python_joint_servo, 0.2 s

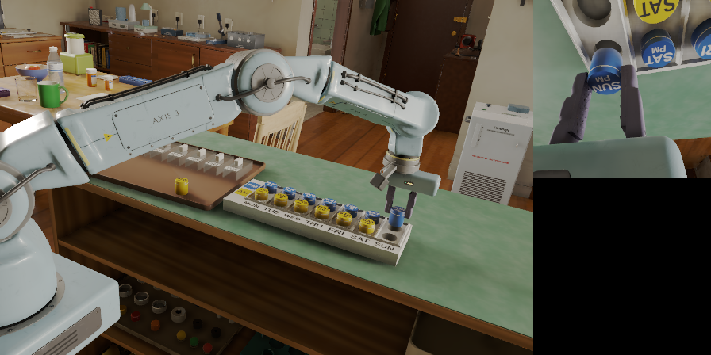R joints 34 66 -12 43 -13 85 -67, 616 -435 74, 1 0 -100, 0 100 0, 29. Torso joints 486. Base. Camera -247 -546 469, 83 39 -39, 45 -89 8
arm.servo_j([0.598, 1.148, -0.209, 0.749, -0.225, 1.487, -1.175])
arm.gripper.move(0.029)
torso.move(0.486)
base.move(0.000, 0.000, 0.000)

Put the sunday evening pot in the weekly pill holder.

arm.servo_j([0.599, 1.163, -0.204, 0.760, -0.213, 1.452, -1.163])
arm.gripper.move(0.025)
